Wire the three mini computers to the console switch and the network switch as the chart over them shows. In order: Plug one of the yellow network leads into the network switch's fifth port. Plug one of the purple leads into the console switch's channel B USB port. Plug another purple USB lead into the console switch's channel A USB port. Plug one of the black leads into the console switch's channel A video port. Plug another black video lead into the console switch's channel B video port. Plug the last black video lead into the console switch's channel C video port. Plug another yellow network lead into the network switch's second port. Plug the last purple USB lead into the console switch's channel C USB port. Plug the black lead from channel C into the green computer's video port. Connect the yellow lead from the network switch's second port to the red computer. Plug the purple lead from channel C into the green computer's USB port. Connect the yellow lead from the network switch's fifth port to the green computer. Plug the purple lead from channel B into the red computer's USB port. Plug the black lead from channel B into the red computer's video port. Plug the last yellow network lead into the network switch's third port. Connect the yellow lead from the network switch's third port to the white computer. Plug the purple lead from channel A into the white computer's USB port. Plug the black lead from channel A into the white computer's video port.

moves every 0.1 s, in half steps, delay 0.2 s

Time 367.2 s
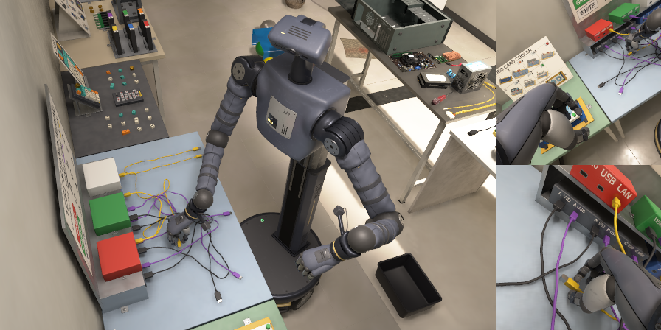C547 R449851467500600493405498467008t515531624i515562625m506544574r490540566l479539560e482802559 L555782405495598519597500525013t515473624i515433626m507456574r490459566l479461560e627782444

R508486504497502512500
R512492503493504522500
R514500503491504528500
R514506503489504530500
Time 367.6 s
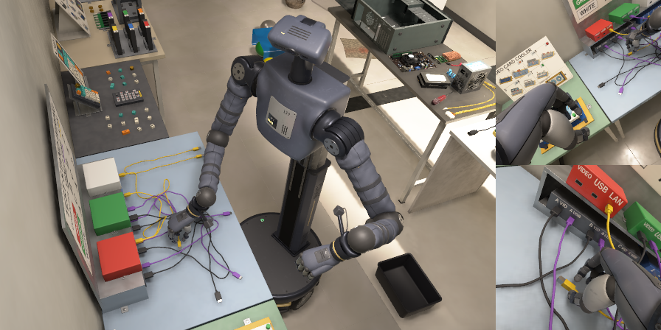C547 R450847467491599490406488469008t515531624i515563625m506544574r490540566l479539560e484803561 L555782405495598519597500525013t515473624i515433626m507456574r490459566l479461560e627782444

R514508505489504532500
R512506503489502530500e514506509
R512506503491502528500e510504504
R508506504493504524500
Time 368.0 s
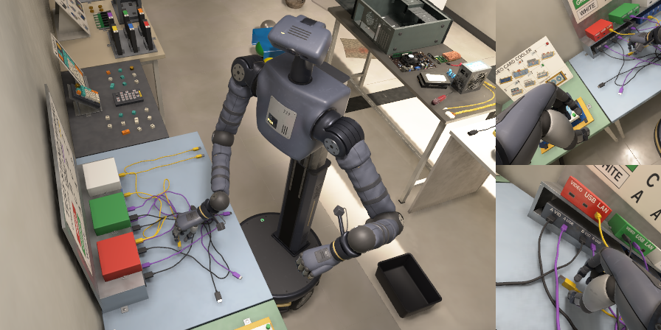C547 R452848468468593483410465473008t515531624i515563625m506544574r490540566l479539560e488805564 L555782405495598519597500525013t515473624i515433626m507456574r490459566l479461560e627782444

R508506502495502520500
R506504502497500514500
hold
hold
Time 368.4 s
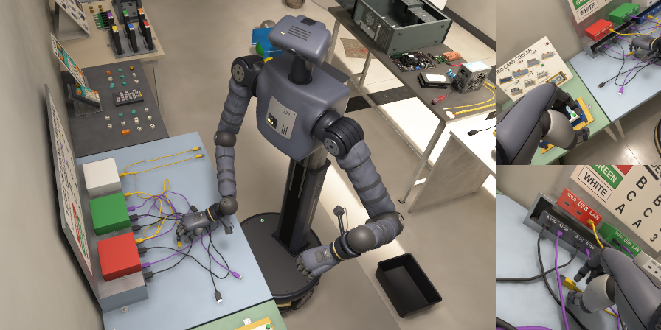C547 R453849468455587480416451476008t515531624i515563625m506544574r490540566l479539560e490805564 L555782405495598519597500525013t515473624i515433626m507456574r490459566l479461560e627782444

hold
R496502496500504494500
R492504494501508488500
R492504494503506484500
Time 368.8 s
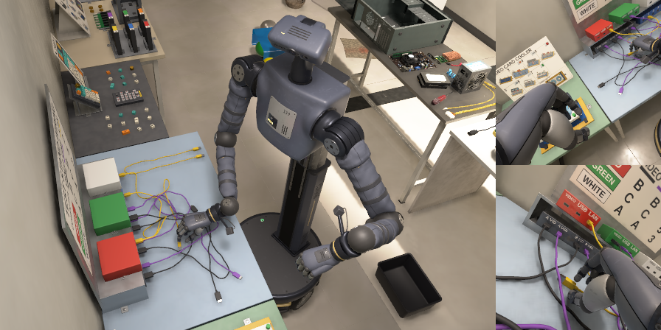C547 R453849468454587480417450476008t515531624i515563625m506544574r490540566l479539560e490805564 L555782405495598519597500525013t515473624i515433626m507456574r490459566l479461560e627782444

R494502498503502482500
R496500500503500484500
R496500500503500488500
R494500500
